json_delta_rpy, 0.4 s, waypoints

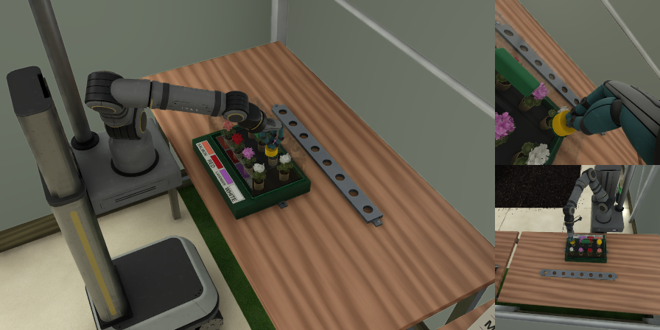R 400 -252 182, 3 1 -100, 100 0 3, 0, tips 12 36 104, 18 42 105, 3 41 105. Base. Camera -103 -1146 1116, 31 64 -70, 90 -44 -1

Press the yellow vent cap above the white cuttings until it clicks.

{"arm": {"position": {"x": 1.6, "y": -0.5, "z": 12.2}, "rotation": {"roll": -0.3, "pitch": -0.3, "yaw": 0.2}, "grip": 0.33, "thumb": {"thumb_x": -0.1, "thumb_y": -21.5, "thumb_z": 1.9}, "index": {"index_x": 0.9, "index_y": 22.3, "index_z": 1.7}, "middle": {"middle_x": 0.1, "middle_y": 24.8, "middle_z": 2.0}}, "base": {"forward": 0.1, "left": -0.1, "turn_left": 0.0}}
